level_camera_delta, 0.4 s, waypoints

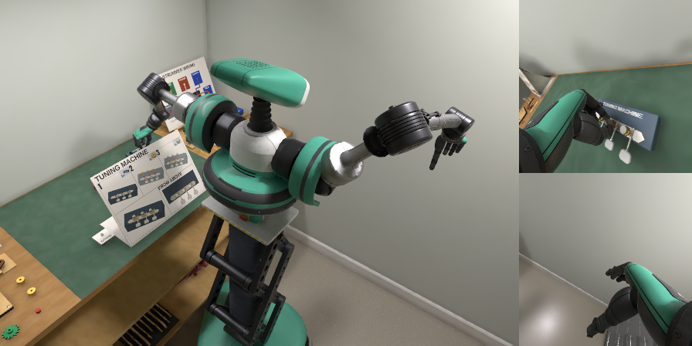R 621 674 955, 0 100 0, 60 0 80, 96, tips 15 -12 123, 21 106 124, 4 106 125, -13 107 122, -28 104 102. L -524 1037 1467, -1 100 -1, 98 1 20, 0, tips 15 -36 124, 16 -58 126, 6 -44 71, -9 -40 63, -21 -40 56. Base. Camera 1092, 3 62 78, 100 -5 0

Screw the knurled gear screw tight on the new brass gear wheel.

R500501500500500500500 L500498501499586498501t502488496i503516494m500500496r499500496l500499497 B500500500
